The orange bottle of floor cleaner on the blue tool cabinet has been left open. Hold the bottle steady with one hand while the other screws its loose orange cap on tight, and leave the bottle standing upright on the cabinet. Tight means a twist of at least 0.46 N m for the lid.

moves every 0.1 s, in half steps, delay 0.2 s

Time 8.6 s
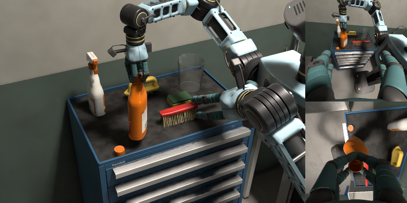C535 R484667532500600500466500594000t520495627i519509628m481512629r481487630e544620579 L538621431484549586596486525112t519566631i519434631m481434631r481566631e591652362

R506492498
hold
Rm500478488r500525486
hold
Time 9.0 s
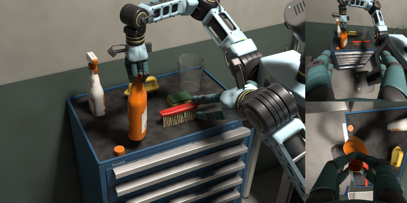C535 R484667532500600500466500594000t520495628i519509628m481512630r481487630e544620579 L538621431484549586596486525112t519566631i519434631m481434631r481566631e591652362

hold
R513494487500496500500 L498522510502498502500t500488500i500512500m500512500r500488500
R519494477500492500500 L491548524506496506500t500493502i500510503m500510503r500490503
R526494465500484500500 L482574539508494508500t500498500i500503500m500503500r500497500
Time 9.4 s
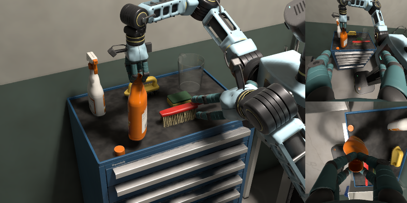C535 R484667532500600500466500594000t520495628i519509628m481512630r481487630e544620579 L538621431484549586596486525112t519566631i519434631m481434631r481566631e591652362

R528492457500480500500 L480590547510494508500t500497499i500502499m500502499r500498499
R532492449500474500500 L475604555512492511500t500498499
R537492444500472500500 L473614561512492511500t500497499
R541494436500468502500 L471620565511492513500t500498500i500502500m500502500r500498500
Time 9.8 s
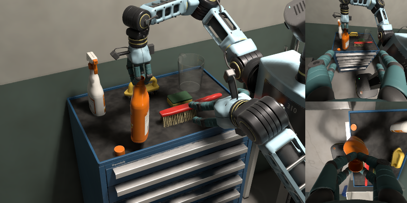C535 R487667527500600500460500592000t520495628i519509628m481512630r481487630e544619578 L534630436480546587595489528102t519559632i519441632m481441632r481559632e593659361

R545494430500464500500 L471622567511492513500t500488501i500517502m500517502r500483502
R548494426498460500500 L471622567513492513500t500498500i500502500m500502500r500498500e515572513
R548494422498460500500 L471622567514492511500t500492501i500512501m500512501r500488501
R548494422498460500500 L471622565512492511500t500504499i500494498m500494498r500506498
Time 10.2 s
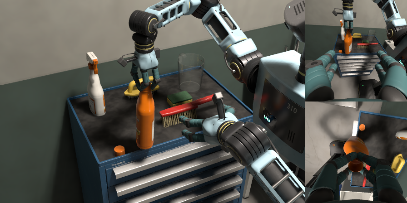C535 R492667518500600501445499584000t520495628i519509628m481512630r481487630e543616575 L529648447474539588595492531091t519553632i519446632m481446632r481554632e595671362

R548494424498460500500 L471622567512492511500i500495499m500495499r500505499
R543496430500464500500 L469624567512490511500t500505499
R541498436498468500500 L469622567510490510500
R537504444498476500500 L471614563510492510500
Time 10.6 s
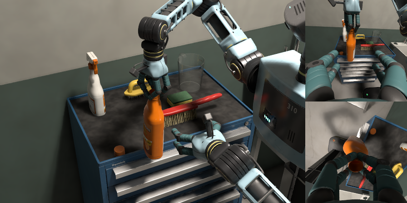C535 R500667504500600501427499568000t520495628i519509628m481512630r481487630e541611568 L522670458468530590594496535088t519552631i519448632m481448632r481552632e596685367

R535510448498484500500 L475604557508492510500
R528516457 L480590549508494508500
R524520467 L484574539506494506500
R517514479 L489548525
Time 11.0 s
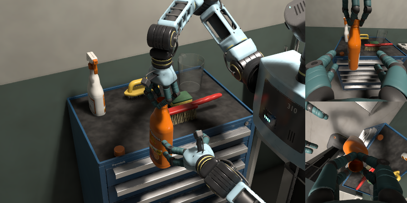C535 R504668496500600501419500558000t520495628i519509628m481512630r481487630e539609564 L518686467463524590592498538091t519554631i519446631m481446631r481554631e596693372

L495526514
R506498496
hold
hold
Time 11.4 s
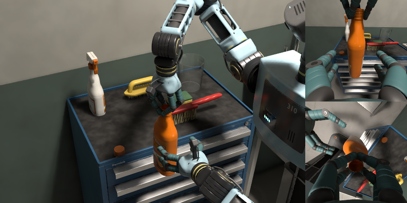C535 R507672492500600500418500557000t520495628i519509628m481512630r481487630e538608562 L515695472461521590592500540091t519554631i519446631m481446631r481554631e596698377

hold
hold
hold
L506496498
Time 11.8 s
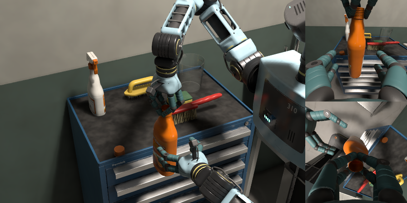C535 R507672492500600500418500557000t520495628i519509628m481512630r481487630e538608562 L515696473461521589591500540091t519554631i519446631m481446631r481554631e596698377

hold
L506496498
hold
hold
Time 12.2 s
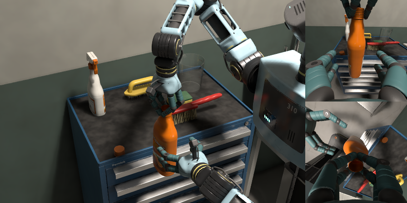C535 R507672492500600500418500557000t520495628i519509628m481512630r481487630e538608562 L515695472461521589591500540091t519554631i519446631m481446631r481554631e596698377

L497502518t500495500i500510500m500510500r500490500
L488508539
L481512559t500495500i500504500m500504500r500496500
L477514571t500495500i500504500m500504500r500496500
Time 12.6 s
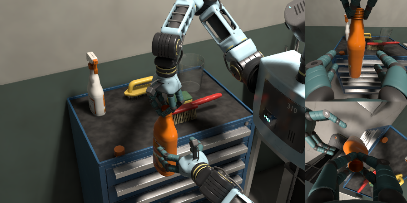C535 R507672492500600500418500557000t520495628i519509628m481512630r481487630e538608562 L515696473461521589591500540085t519552631i519450632m481450631r481550631e595698378

L475514571t500499500i500500499m500500499r500500499
L477514567t500494501i500510500m500510500r500490500
L481512557t500495500i500504500m500504500r500496500
L486510547i500505500m500505500r500495500
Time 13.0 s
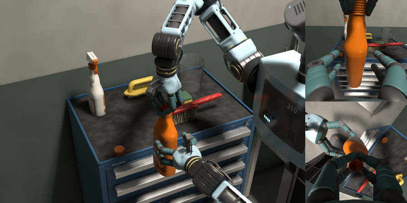C535 R507672492500600500418500557000t520495628i519509628m481512630r481487630e538608562 L511698483461521590592500540076t519547631i519455631m481455631r481545631e589700383

L492506532t500496500i500505500m500505500r500495500
Lt500495500
Lt500495500i500505500m500499500r500495500
Lt500495500i500505500m500498500r500495500
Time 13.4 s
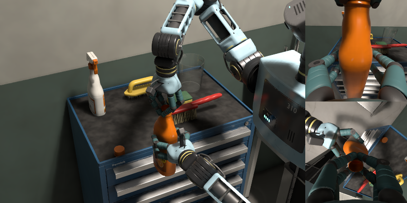C535 R507672492500600500418500557000t520495628i519509628m481512630r481487630e538608562 L507700491461521590592500540065t519542631i519460631m481460631r481540631e584700390

Lt500495500i500500499r500500499
Lt500495500r500501500
Lt500495499i500509499m500508499r500492499
Lt500486497i500526495m500525496r500476495
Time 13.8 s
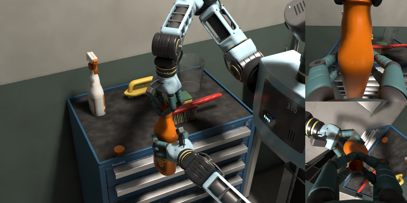C535 R507672492500600500418500557000t520495628i519509628m481512630r481487630e538608561 L507700492460521589591500540058t519536631i519462631m481460631r481536631e584700390

Lt500477493i500540488m500539489r500463487
Lt500474492i500542485m500541487r500461485
R504498498t499508495i500482490r500524487 Lt500476493i500541486r500462486
Rt499502498i500489494m500486493r500516492
